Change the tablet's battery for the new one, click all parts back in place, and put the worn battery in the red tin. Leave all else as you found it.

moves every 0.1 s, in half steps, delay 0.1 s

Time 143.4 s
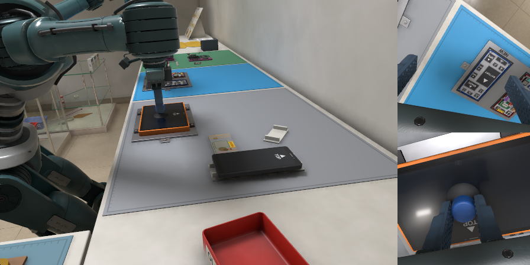C525 R470571446501600501488499599027e483509372 L449527515500600499454501589110e395489564

R500512500
R500498500
R500496500
hold
hold
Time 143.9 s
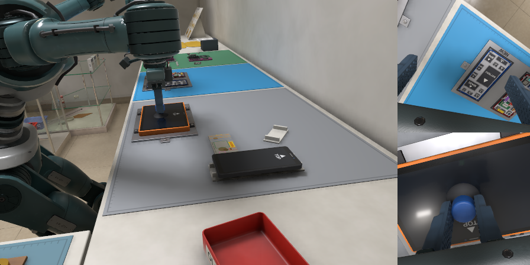C525 R470571446500600501488499599027e483509372 L449527515500600499454501589110e395490564

hold
R500496500500500500515
hold
hold
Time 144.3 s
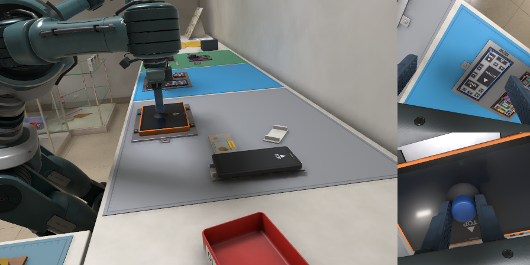C525 R470571446500600501488499599034e483509372 L449527515500600499454501589110e395489564

R500500500
R500498500
R500482500
R507468494500504500524
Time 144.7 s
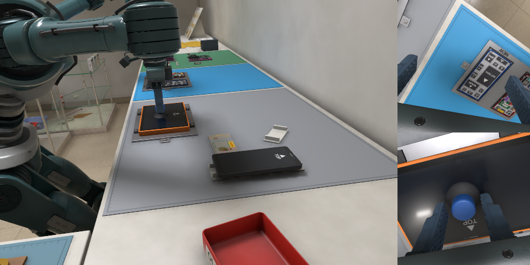C525 R470570446500600501488499599042e482509372 L449527515500600499454501589110e395489564

R527466475500522500500
R549470454500542500500
R564484441499554502500
R570496438500560500500e467500437
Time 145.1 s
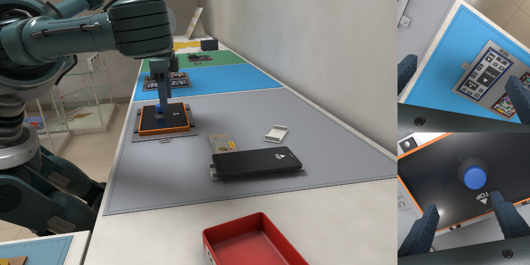C525 R477563439500600501510499599066e479507365 L449527515500600499454501589110e395489564

R574500435498562499500
R574500435498562499500
R574502435500564500500
R574500435500564500500
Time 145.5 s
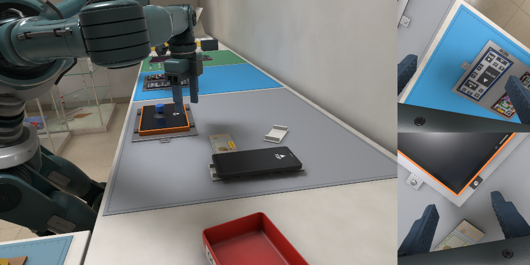C525 R493563424500600501555499584066e472507353 L449527515500600499454501589110e395489564

R574500435497562501500
R570506438497562501500
R556526451500562500500
R537544468500560500500
